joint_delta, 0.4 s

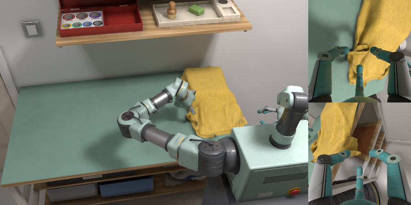R joints 81 69 -119 112 34 1 -164, 491 -237 784, 54 65 -54, -6 -60 -80, 53, tips 0 -34 147, 30 18 146, -30 17 147. L joints 72 48 -74 111 -131 79 -5, 543 154 859, 35 -37 -86, 61 -61 51, 59, tips 0 38 146, 33 -18 147, -32 -19 146. Torso joints 284. Base. Camera -551 503 1993, 70 -11 -70, -14 -99 1

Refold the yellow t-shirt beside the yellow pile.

R379487613480532498532466t500517494i480488492m520489492 L497488504505464529589501t500500500i501500500m500500500 B500500500
